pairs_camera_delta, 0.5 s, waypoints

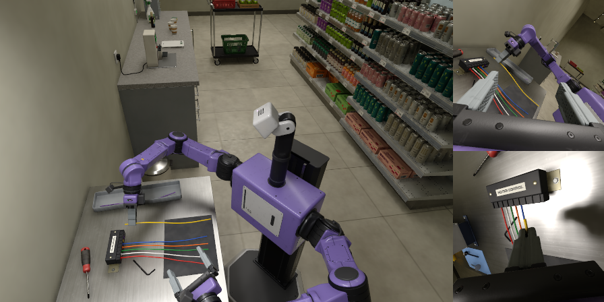R -371 280 1123, -5 98 17, -14 -18 97, 3. L -115 324 822, -49 -50 71, 79 -60 13, 94. Base. Camera 1044, 2 -77 -63

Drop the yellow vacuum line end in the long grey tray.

R: position x=-142 y=-121 z=+93 rotation rx=+0.3 ry=-1.3 rz=+1.3 grip=-3 | L: position x=-1 y=+0 z=+0 rotation rx=+0.0 ry=+0.0 rz=+0.0
